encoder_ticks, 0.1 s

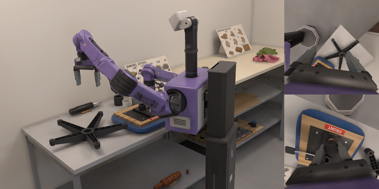R joints 54 46 132 127 12 154 174, 393 -165 845, 0 0 -100, -17 98 0, 41. L joints 160 52 49 87 4 -144 4, 440 344 1134, 0 0 -100, 98 17 0, 94. Torso joints 613. Base. Camera -543 1492 1600, 48 -81 -34, -87 -49 -6
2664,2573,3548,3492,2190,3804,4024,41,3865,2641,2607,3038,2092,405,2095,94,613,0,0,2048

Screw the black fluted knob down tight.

2656,2571,3556,3493,2189,3802,4024,56,3865,2641,2607,3038,2092,404,2095,94,613,0,0,2048
